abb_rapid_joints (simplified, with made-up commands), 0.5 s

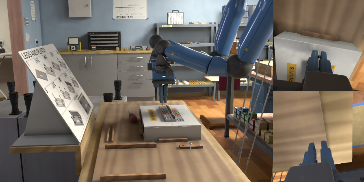R joints 10 9 105 0 -113 -10, 471 -285 114, 0 0 -100, 0 -100 0, 14. L joints -31 17 91 0 -108 -60, 472 -15 99, 0 0 -100, -100 0 0, 7. Torso joints 794. Base. Camera 645 1301 414, -4 -98 -20, -100 5 -1
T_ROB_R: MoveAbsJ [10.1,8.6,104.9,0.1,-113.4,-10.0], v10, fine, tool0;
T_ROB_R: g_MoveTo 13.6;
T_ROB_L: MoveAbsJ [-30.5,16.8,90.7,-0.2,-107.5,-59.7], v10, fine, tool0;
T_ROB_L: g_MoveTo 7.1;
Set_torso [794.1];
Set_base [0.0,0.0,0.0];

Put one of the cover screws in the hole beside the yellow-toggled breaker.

T_ROB_L: MoveAbsJ [-30.4,16.2,89.5,-0.2,-105.7,-59.9], v30, fine, tool0;
T_ROB_L: g_MoveTo 0.0;
Set_base [-0.1,0.0,0.0];
